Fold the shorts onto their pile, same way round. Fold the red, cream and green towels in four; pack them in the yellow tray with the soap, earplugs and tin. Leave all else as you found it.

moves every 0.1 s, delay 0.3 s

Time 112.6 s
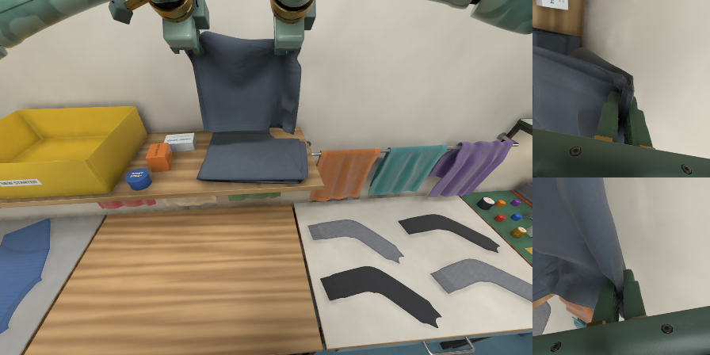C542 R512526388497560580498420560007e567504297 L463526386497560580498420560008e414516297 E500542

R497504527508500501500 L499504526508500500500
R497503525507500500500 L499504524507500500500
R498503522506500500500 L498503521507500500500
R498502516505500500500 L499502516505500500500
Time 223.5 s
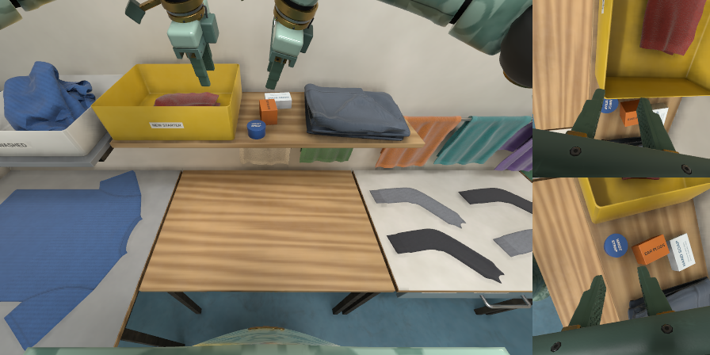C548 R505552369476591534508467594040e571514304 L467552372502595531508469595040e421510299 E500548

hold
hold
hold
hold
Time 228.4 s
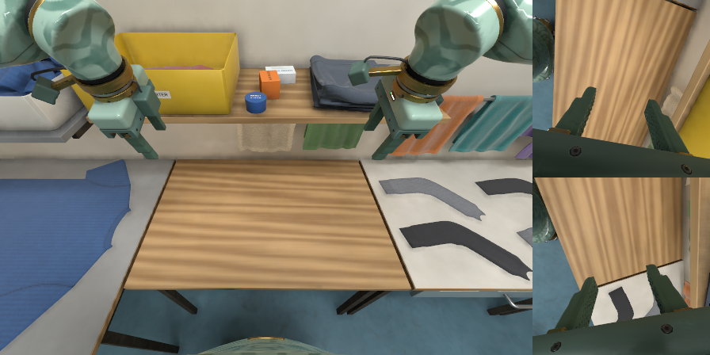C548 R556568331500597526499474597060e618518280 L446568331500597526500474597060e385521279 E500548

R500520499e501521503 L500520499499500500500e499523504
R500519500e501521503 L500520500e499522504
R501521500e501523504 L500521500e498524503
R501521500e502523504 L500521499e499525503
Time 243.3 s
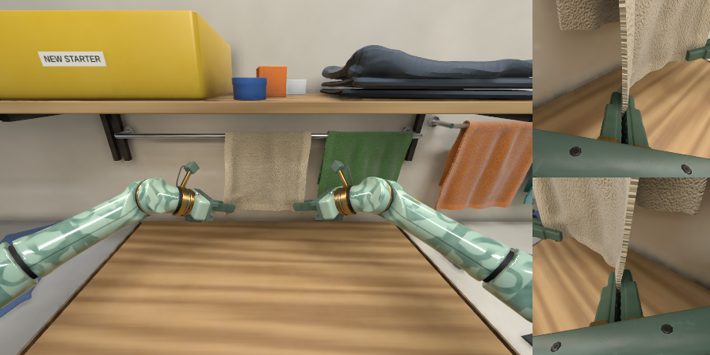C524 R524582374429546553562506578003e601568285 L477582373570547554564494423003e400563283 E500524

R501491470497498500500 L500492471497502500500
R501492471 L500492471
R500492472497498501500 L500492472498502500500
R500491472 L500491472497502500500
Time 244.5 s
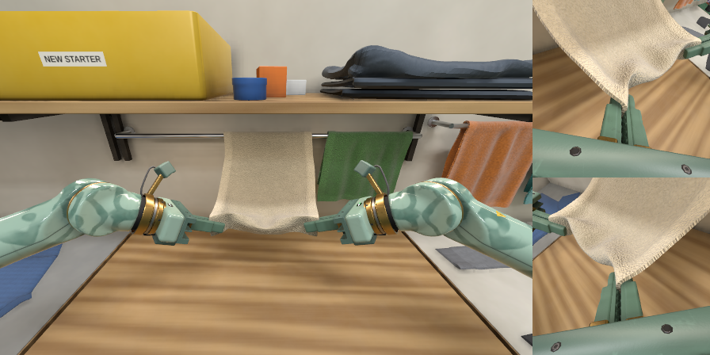C524 R525571338426551544558515580003e620562271 L477571338573552545560485421003e382556268 E500524

R500488472500497501500 L500488472500503499500
R499488471501497501500 L501488471501503498500
R500488470501497502500 L501488470501503498500
R500488469501497502500 L500487470501503498500e491491485
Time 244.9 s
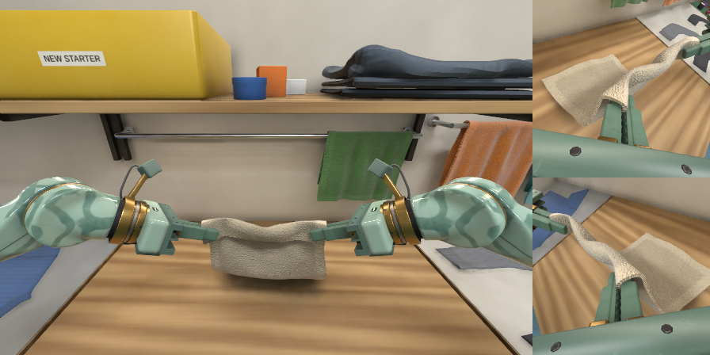C524 R525567327424551541556516581003e624559266 L477566326574551543557484420003e378554263 E500524

R500487470501497502500 L500486470e491491485
R500487471501497501500 L500486471501503499500
R500486472501497501500 L500486472501503499500
R500485473501497501500 L501485474501503498500
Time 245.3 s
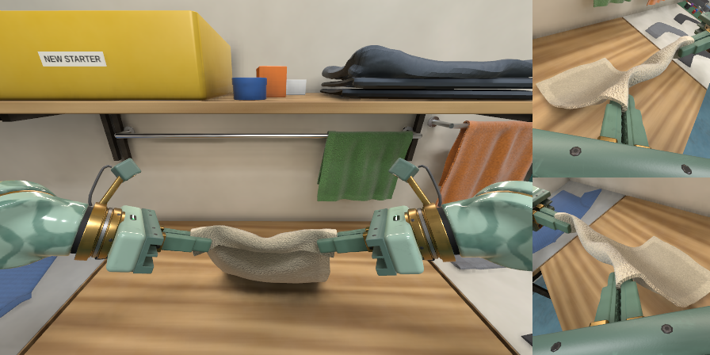C524 R525561314422548540552516584003e629557260 L477561314577549541555484418003e373551256 E500524

R500485475501497501500 L501484476501503498500
R500484478501497502500 L501483477501503498500
R500483481501497502500 L500482480501503498500
R500481484501498502500 L500480484502503498500
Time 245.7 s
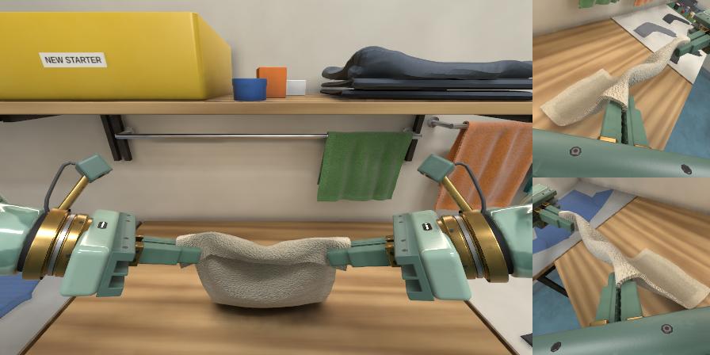C524 R525555303420546538549515586003e632554256 L477555303579546539551484416003e371549251 E500524

R500479487501498503500 L500479487502502497500
R500476489502497504500 L500476489502502496500
R501472491503498505500 L500472491502502495500
R501470492503498506500 L500470492502502494500
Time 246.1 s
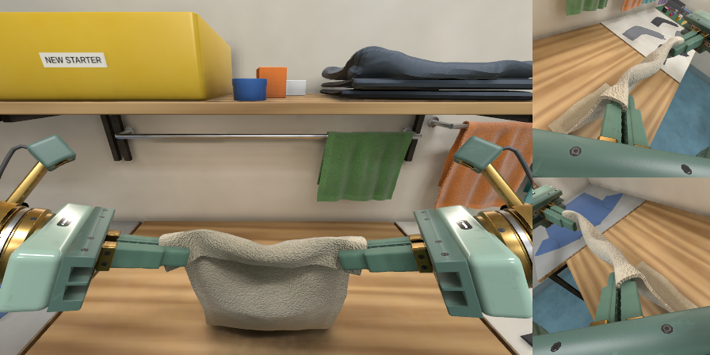C524 R525547296417543536546516587003e633552253 L477547296582543538548485414003e369547248 E500524

R500469492502498506500 L500469492502502494500
R500470492502498505500e501491499 L499469492503502495500
R500472491502499505500e501492499 L499471491503502495500e499493496
R501475491502499504500e500494500 L500474491502501495500
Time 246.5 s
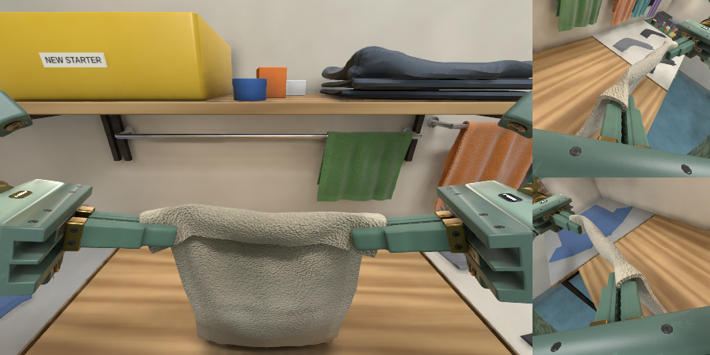C524 R526535293413535535543516589003e633549252 L477535292586535537545484412003e369545247 E500524

R501479491501499503500 L500478492501501496500
R500484494501499503500 L500484493501501498500
R500488496 L500489495501501498500
R500493497 L500494497
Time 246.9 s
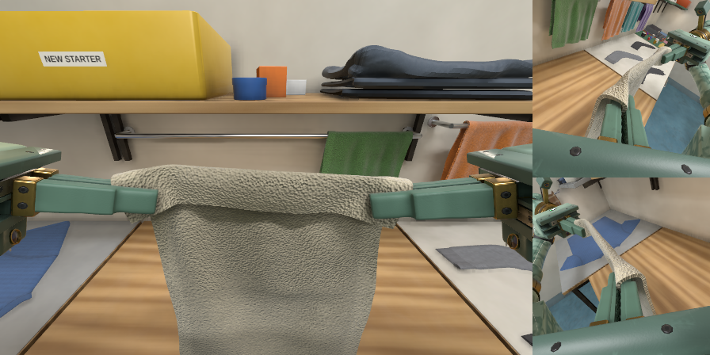C524 R526524289411529535541516590003e633546252 L477523289588529537543484411003e369542246 E500524

hold
L500499499500500500500
hold
hold
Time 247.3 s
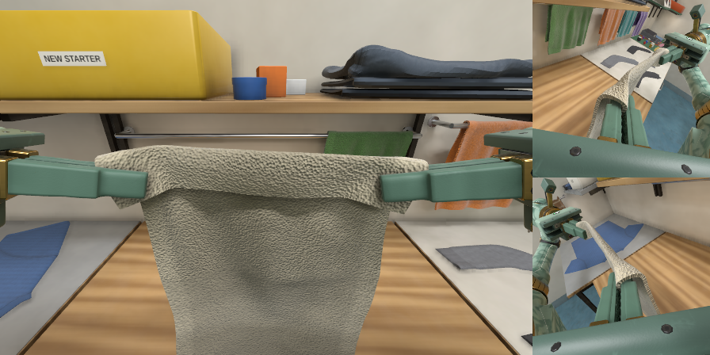C524 R526520288410527535540516590003e633545253 L477521287589527537542484410003e369541246 E500524

hold
hold
E500506
E500526
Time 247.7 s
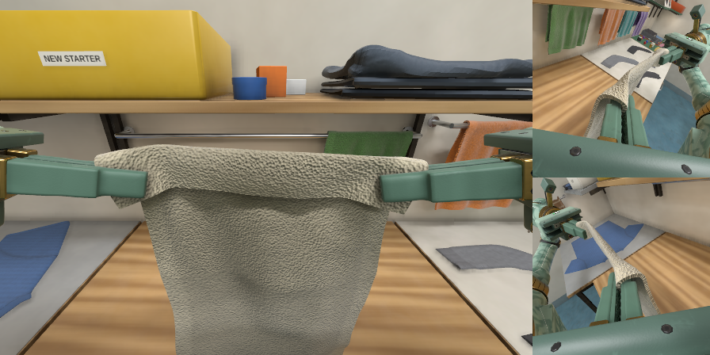C524 R526520288410527535540516590003e633545253 L477520287589527537542484411003e369541246 E500524

E500556
E500580
E500585
E500568
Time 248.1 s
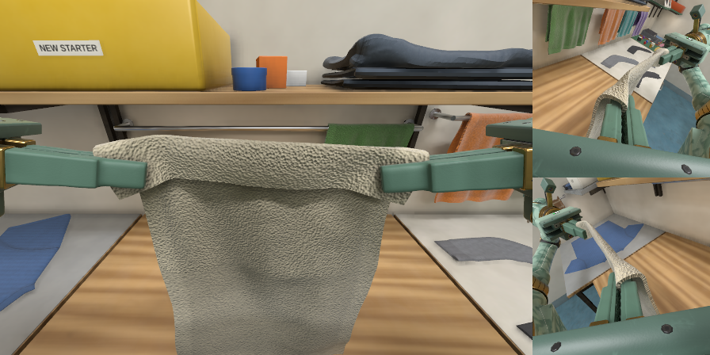C529 R526518288410527535540516590003e633543253 L477518287589527537542484411003e369539246 E500529

hold
hold
hold
hold
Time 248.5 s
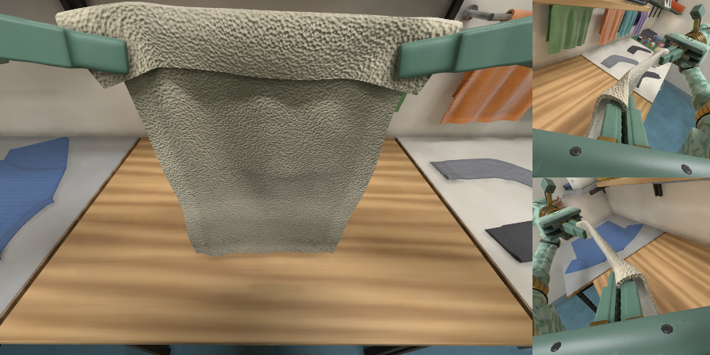C547 R526511290410527535540516590003e633535255 L477511290589527536542484410003e369532249 E500547

hold
hold
hold
hold
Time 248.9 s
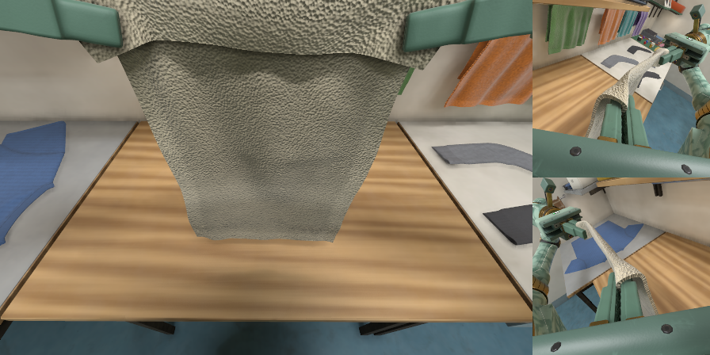C548 R526510291410527535540516590003e633535255 L477510290589527536542484410003e369531249 E500548

hold
hold
hold
hold
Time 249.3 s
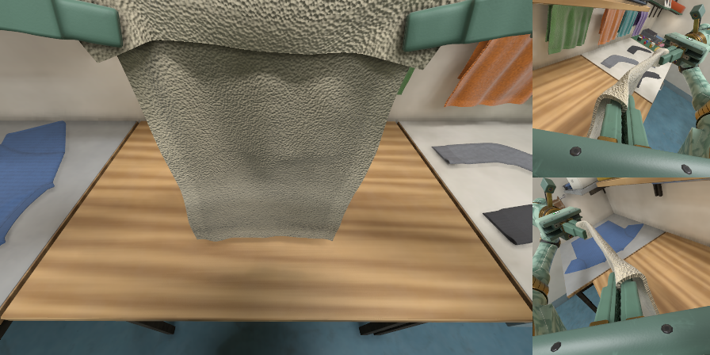C548 R526510291410527535540516590003e633535255 L477510290589527536542484410003e369531249 E500548

hold
hold
hold
hold
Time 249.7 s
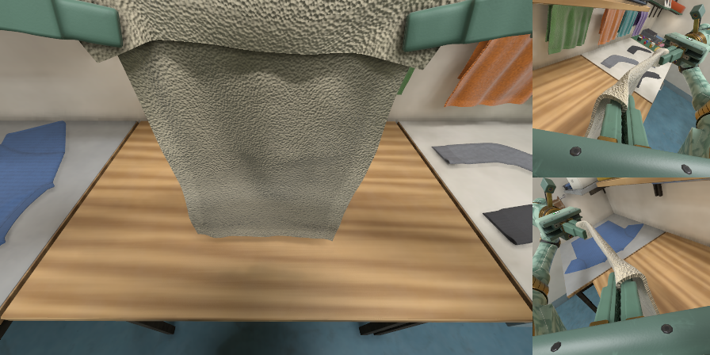C548 R526510291410527535540516590003e633535255 L477510290589527536542484410003e369531249 E500548

hold
hold
hold
hold
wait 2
